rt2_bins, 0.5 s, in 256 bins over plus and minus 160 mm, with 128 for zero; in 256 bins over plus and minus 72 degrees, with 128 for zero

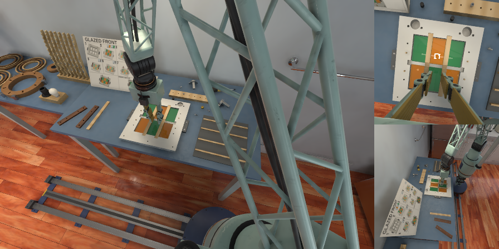R 481 506 928, 0 1 -100, 0 -100 -1, 32. Base. Camera 49 227 1582, 55 14 -82, 24 -97 0

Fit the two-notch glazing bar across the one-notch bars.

0 125 229 129 128 128 127 209 128 128 128
